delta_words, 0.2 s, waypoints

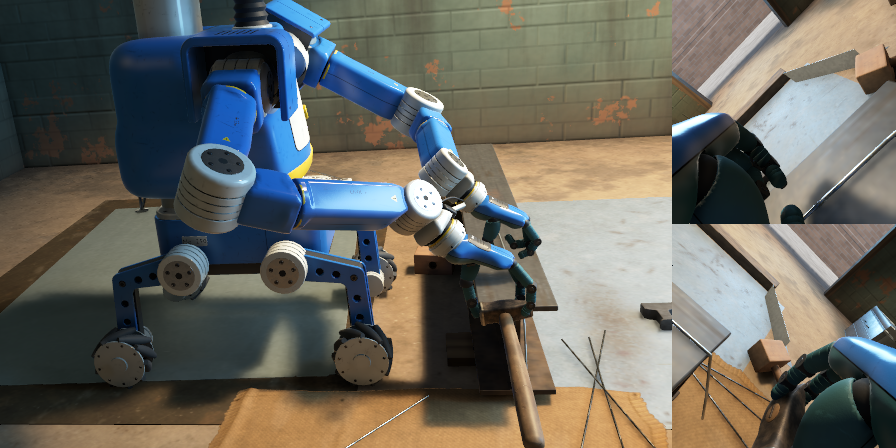R 223 543 1074, 14 99 -3, 98 -14 -16, 56, tips 13 12 124, 25 77 125, -1 89 126. L 302 559 1297, 14 99 -1, -98 15 13, 10, tips 17 -28 107, 18 -62 107, 6 -43 74. Base. Camera 784, -3 33 94, 100 8 0

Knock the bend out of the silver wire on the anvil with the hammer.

R up 2 tipaway 0 close 15t505537491i495481496m505484497 L right 1 down 7 near 1 ccw 1 close 3t501498500i500500501m500500501 B500500500
